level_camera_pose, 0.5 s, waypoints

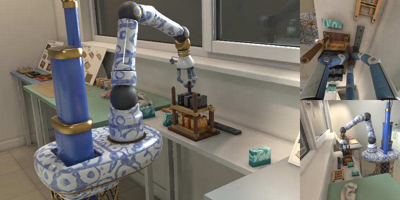R 169 416 1706, 13 99 6, 97 -14 21, 11, tips 0 -12 145, 12 7 145, -12 7 146. Base. Camera 627, -1 27 96, 100 5 0
R542604676513599506597486521011t500500500i500500500m500500500 B500500500

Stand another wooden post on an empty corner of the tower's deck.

R542606676513599506597486521017t500522486i471484478m530482476
